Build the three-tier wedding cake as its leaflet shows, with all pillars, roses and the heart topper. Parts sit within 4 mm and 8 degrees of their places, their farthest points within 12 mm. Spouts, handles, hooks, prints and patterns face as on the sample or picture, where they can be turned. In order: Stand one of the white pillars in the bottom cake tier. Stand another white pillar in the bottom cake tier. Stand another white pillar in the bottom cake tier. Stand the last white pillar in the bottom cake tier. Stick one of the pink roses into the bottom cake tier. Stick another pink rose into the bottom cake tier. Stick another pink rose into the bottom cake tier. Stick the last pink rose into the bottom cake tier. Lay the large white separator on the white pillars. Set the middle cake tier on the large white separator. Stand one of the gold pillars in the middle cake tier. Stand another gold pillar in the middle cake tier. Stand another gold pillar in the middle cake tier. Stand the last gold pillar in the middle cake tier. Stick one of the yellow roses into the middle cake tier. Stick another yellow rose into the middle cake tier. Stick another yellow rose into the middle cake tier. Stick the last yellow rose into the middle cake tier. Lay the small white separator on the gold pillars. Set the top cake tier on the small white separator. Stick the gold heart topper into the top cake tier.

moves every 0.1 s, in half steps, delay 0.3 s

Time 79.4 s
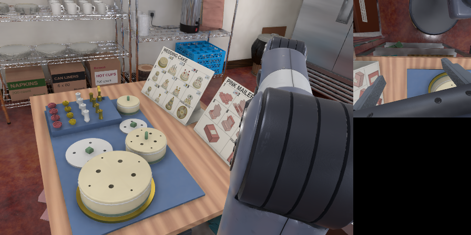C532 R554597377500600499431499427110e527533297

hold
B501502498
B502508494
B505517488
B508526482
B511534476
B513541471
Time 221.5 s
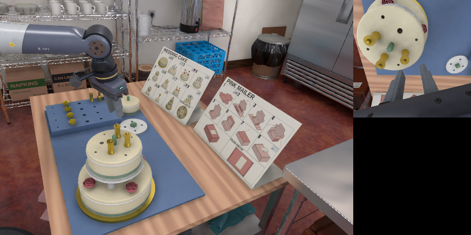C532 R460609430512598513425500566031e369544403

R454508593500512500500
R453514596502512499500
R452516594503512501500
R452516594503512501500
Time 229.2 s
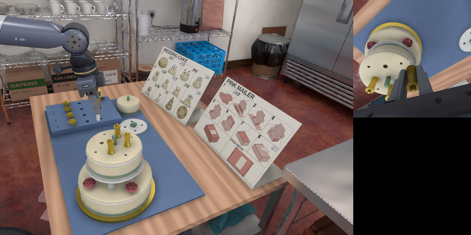C532 R447612431517598503485499599019e354538405

R509520467
R504518485
hold
hold
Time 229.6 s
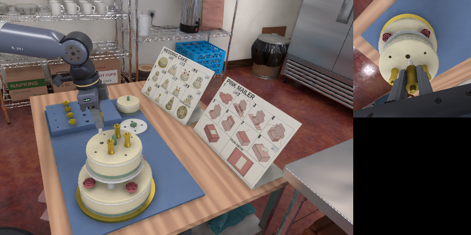C532 R452614417517599503485500599019e357539401

hold
R498502496
hold
R497504495
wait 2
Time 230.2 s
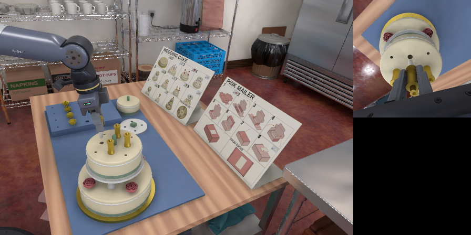C532 R452616416517598503485500599019e358539400

hold
R500512496
R499522494
R499526494
R500524496
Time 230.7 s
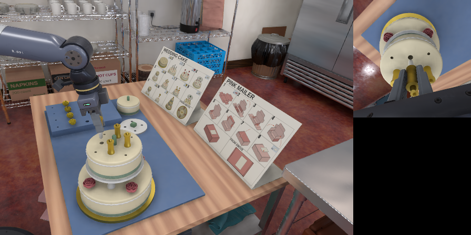C532 R452616416517598503485500599019e358539400

R500524496
R500526496
R498534496
R498550496
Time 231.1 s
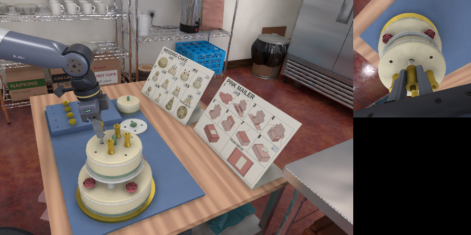C532 R452622415517598503485500599019e359539400

R500562496
R499568494499500503500
R497554495
hold
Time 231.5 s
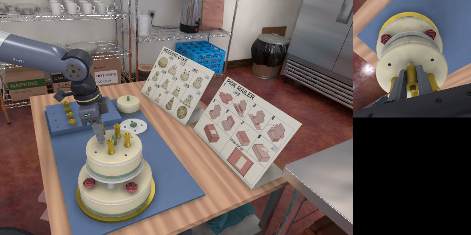C532 R452625416519598503485500599019e360540401

R497522495
R497508495
R497504495
hold
hold
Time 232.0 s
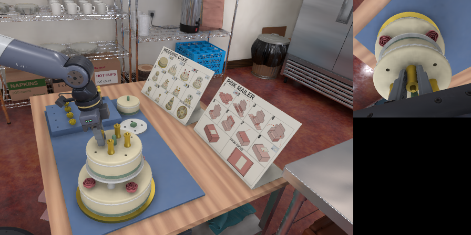C532 R452629416518598503485500599019e362540401

R497504495499500503511
hold
hold
hold
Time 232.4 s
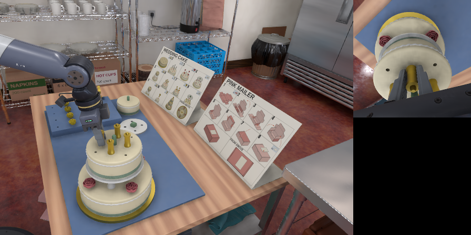C532 R452629416518598503485500599019e361540401

R498492496
R498474496
R498450496
R500432496
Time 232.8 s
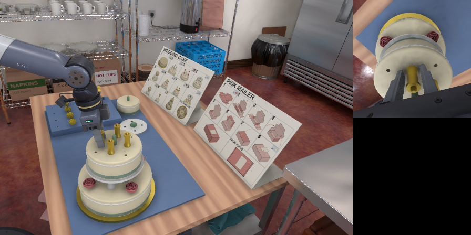C532 R452629415517599502485500599030e362540401

R495436503
R485454519
R470482539502496499509
R456512561502490499500
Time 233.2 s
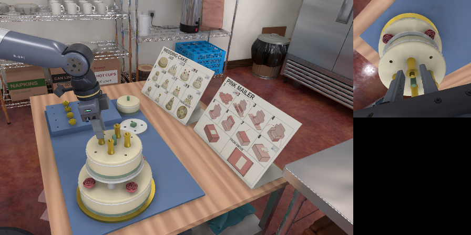C532 R452619415517599502485500599030e359539401

R445534575502484499500
R443546581501478497500
R443552581501474497500
R444554578504472498500
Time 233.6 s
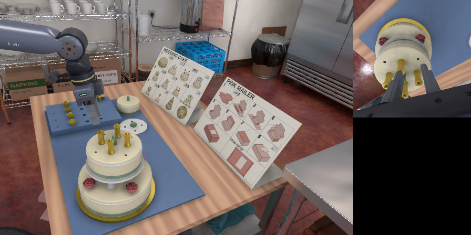C532 R446614424517598503482500598039e353537402

R444554578504472498500
R446554577504472498500
R445556580504472498500
R444554578502474499500
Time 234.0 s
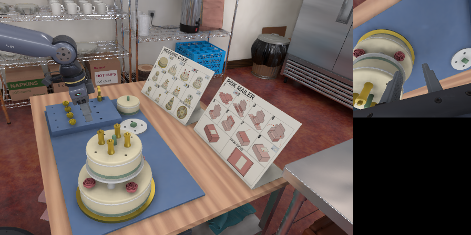C532 R434624443518598507464500593039e348536406

R442554579501474497500
R443554581503472496500
R444554578504472498500
R444554578504472498500
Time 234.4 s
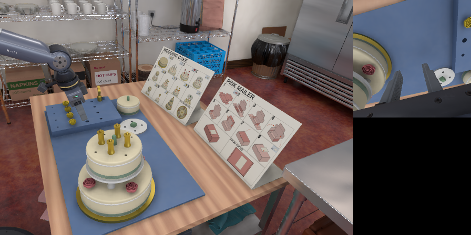C532 R422636461518598512445500584039e347536411

R444554578504474498500
R442554579504474498500
R447556574502478499500
R456556561502486499500
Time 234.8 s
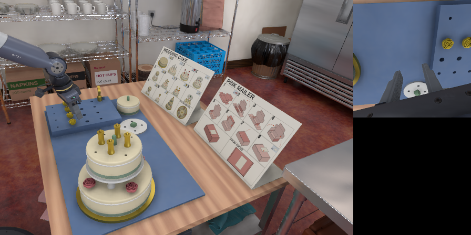C532 R410648479517597517429500571039e349538419

R468558544
R484558521503498501500
R494550505
R499536498
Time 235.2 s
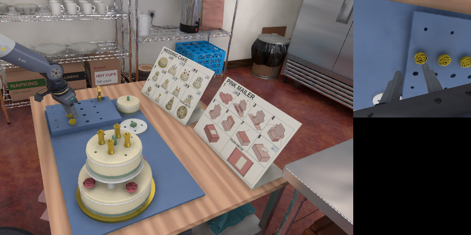C532 R399660496515597520419501559039e351543431

R498522496
hold
hold
hold
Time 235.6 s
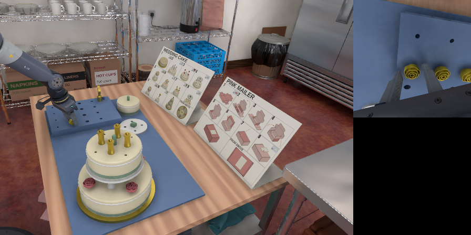C532 R397671499515597521419500558039e354548438

hold
hold
R501498497
hold
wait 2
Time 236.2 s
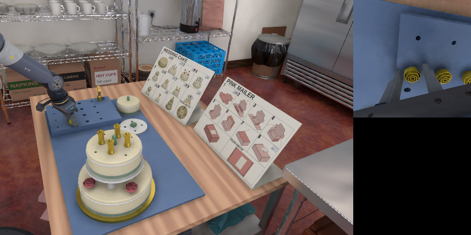C532 R397672499515597521419500558039e355548439

R500500496500500500460
hold
hold
hold
hold
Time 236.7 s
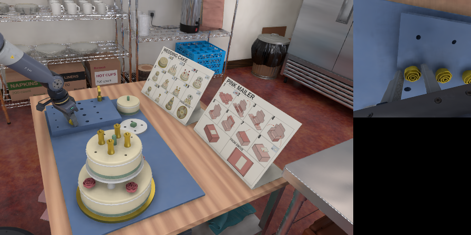C532 R397672499515597521419500558032e355548439

hold
R499490498
R499474498
R503450492
R508428485
R521416470
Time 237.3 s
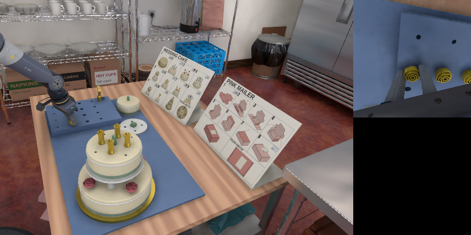C532 R397671499515597521419500558027e354548438

R537420451500504500500
R550426434500508500500
R556436427500512500500
R558444423500514500500
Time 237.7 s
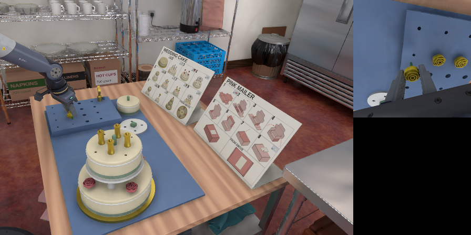C532 R399657496515597521419500558027e350542429

R561450420499514498500
R563452419499514498500
R563454419500514500500
R562456417498514501500
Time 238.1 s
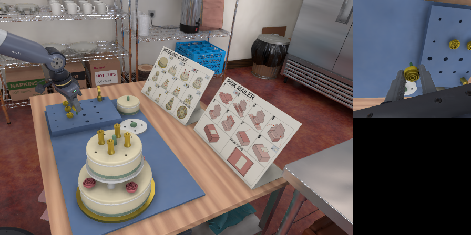C532 R411642482516597520423500564027e347538418

R564456416499516498500
R564456416499516498500
R561456420500514500500
R563456419500514500500
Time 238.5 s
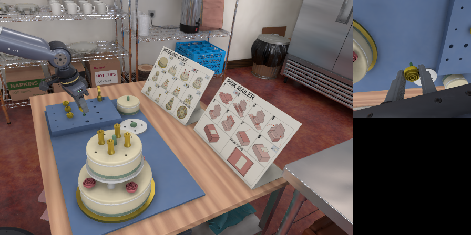C532 R424632464518597518431500572027e347536410

R562456417500514500500
R562456417498514501500
R564456416497514499500
R564458416499514498500
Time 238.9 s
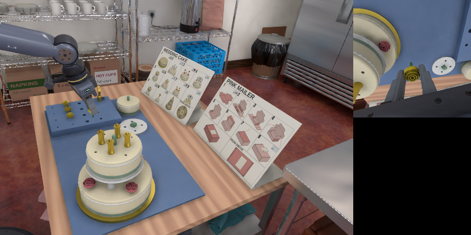C532 R438621447521597516439500579027e349536406

R562460417500516500500
R564468416500514500500
R565476413500512500500
R562496417500510500500
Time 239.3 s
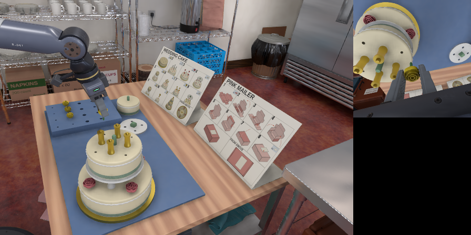C532 R452611430522597513448500585027e355538402

R555522425499508498500
R540542445499504498500
R524554466
R509552482
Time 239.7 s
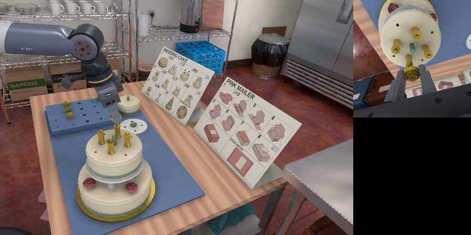C532 R466606412523597511456500590027e367543398

R502540490500502500500
R500524496
hold
hold
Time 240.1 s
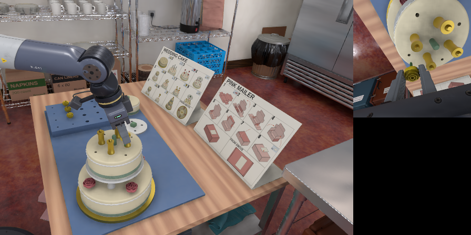C532 R472616404524597511458500591027e373546395

hold
R497510495
R499520494
R500526496
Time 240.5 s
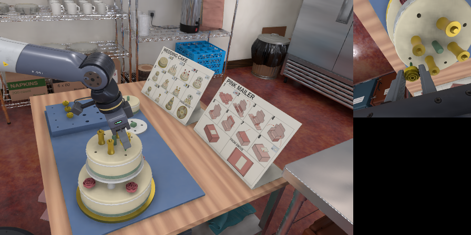C532 R472619404524597510459500591027e374547395

R498526496
R498524496
R498526496
R498532496
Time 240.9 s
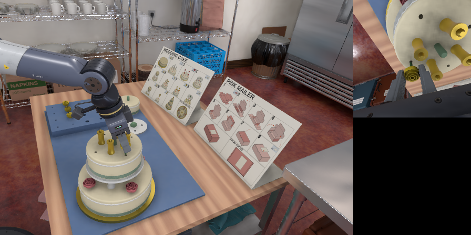C532 R472623404524597510459500591027e374547395

R498532496
R498524496
R498516496
R498510496
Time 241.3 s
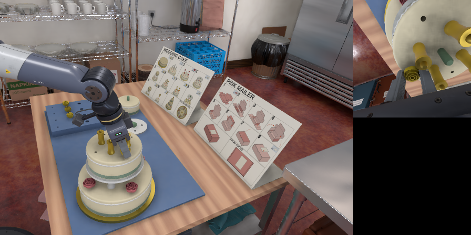C532 R472628404524597510459500591027e375548395

R498504496
hold
hold
R498504496500500500511
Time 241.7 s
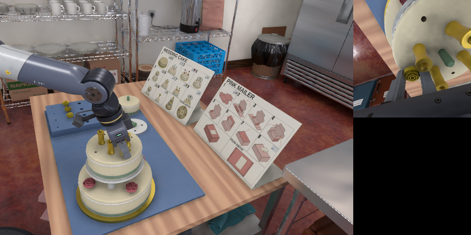C532 R472628404524597510459500591027e375548395

hold
hold
hold
R498496496
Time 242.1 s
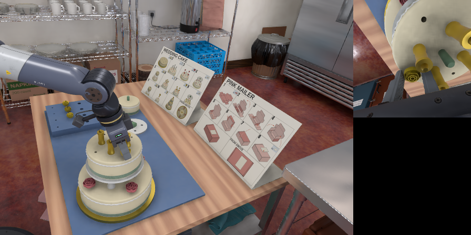C532 R472629404524597510459500591037e375548395

R498482496
R498464496
R496440500
R490422507
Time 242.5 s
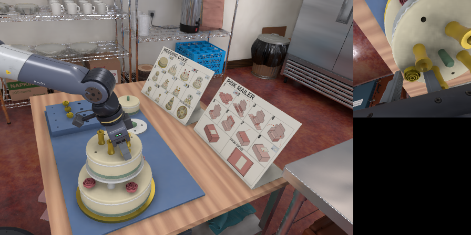C532 R472628404524597510459500591038e375548395

R477426526500498500500
R464446544500496500500
R448476563500492500500
R438500574503490501500
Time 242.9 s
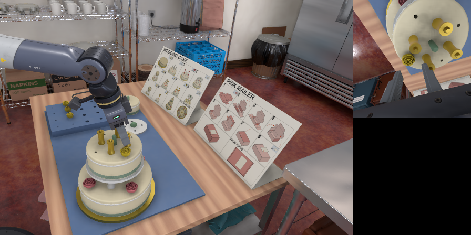C532 R471614406524597510459501591038e372546396

R436522580503486501500
R439534576500486500500
R438542574500486500500
R438544574501484502500
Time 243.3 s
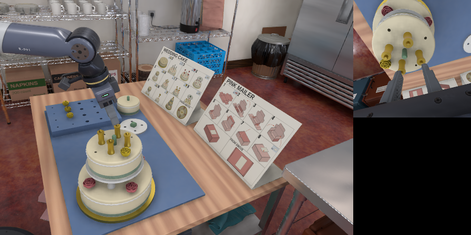C532 R459610421523597512453500588038e362541400

R440546573501484502500
R440546573500484500500
R438546574502484499500
R439544576503484501500
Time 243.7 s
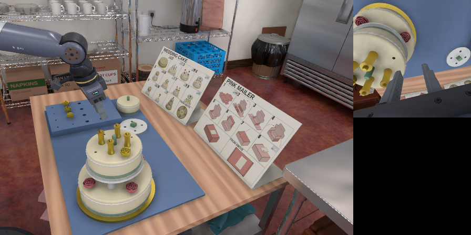C532 R446618438522597514443501582038e354537404

R440544573501484502500
R440546573501484502500
R436546575501484502500
R438544574502486499500
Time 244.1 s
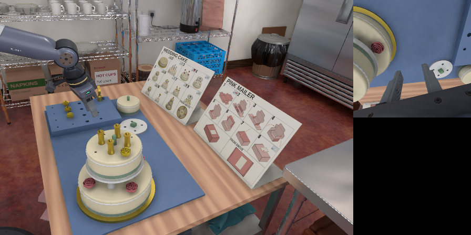C532 R433628455520597517434501575038e350537408

R438546574502486499500
R438546574501484502500
R440544573501484502500
R440544573503484501500
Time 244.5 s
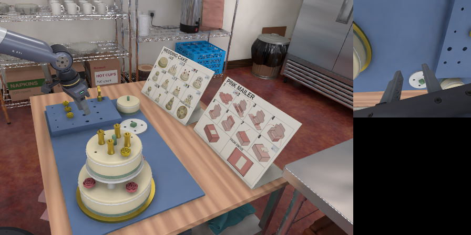C532 R420638473518597519426501567038e348537413

R440544573502484499500
R438544574500486500500
R440544573501488502500
R442546572503488501500
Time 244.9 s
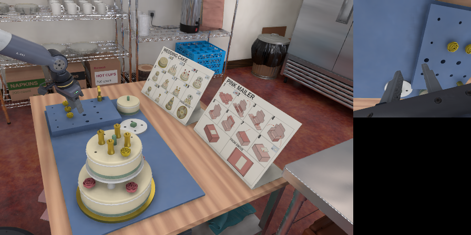C532 R407648490515597521418501558038e349539422

R450550562
R458552547500496500500
R475554527
R489552510
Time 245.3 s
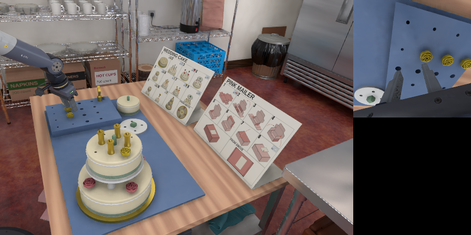C532 R394658506513597522413501550038e349544433

R497540499
R498526496
R500514496
hold
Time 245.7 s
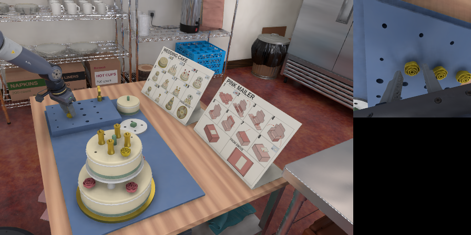C532 R390669512513597522413501549038e351549443

hold
hold
R499500498501500502462
hold
R500500496
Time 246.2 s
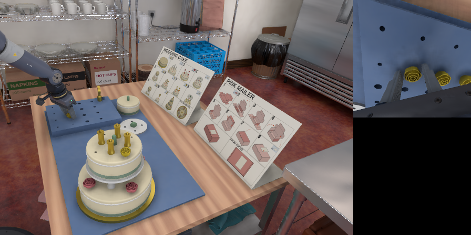C532 R390672512513597522413501549038e352551445

hold
hold
hold
R498490496
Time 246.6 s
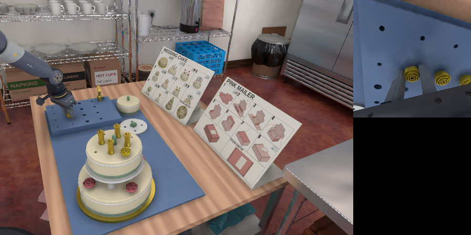C532 R390672512512597522413500549027e352551445

R498472496
R505452491
R515436484
R531434467502508499500
R550438447500520500500
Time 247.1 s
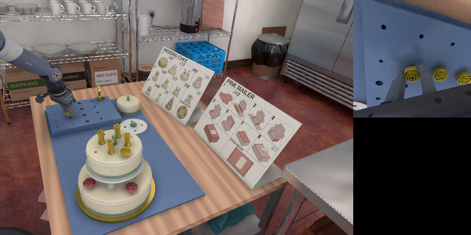C532 R390668512512597522413500549027e351550443

R562446435500528500500
R562454435500534500500
R560460436499538498500
R559462438499538498500
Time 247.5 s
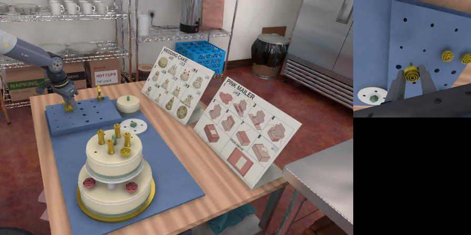C532 R398654503515597521418500558027e349544434

R559460438500538500500
R558460436500538500500
R556462437500538500500
R558462436500538500500
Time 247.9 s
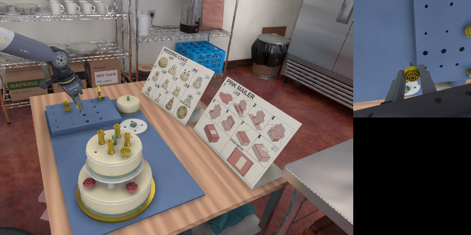C532 R411645490520597516437500578027e349540425

R558462436500538500500
R558460436500538500500
R556462437500538500500
R556462437499538498500
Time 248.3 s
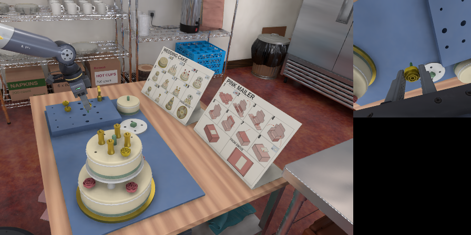C532 R424636477524597510462500593027e350539419

R556462437499538498500
R556462437500538500500
R556462437500538500500
R556462436500538500500
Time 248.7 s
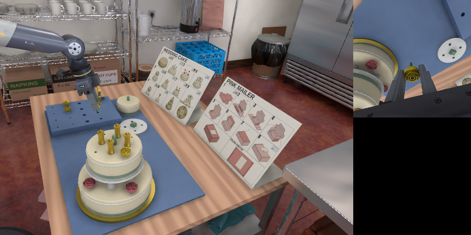C532 R437627464526597502491500600027e353539416

R554462436500538500500
R556462436500538500500
R557466435500538500500
R561470433500538500500
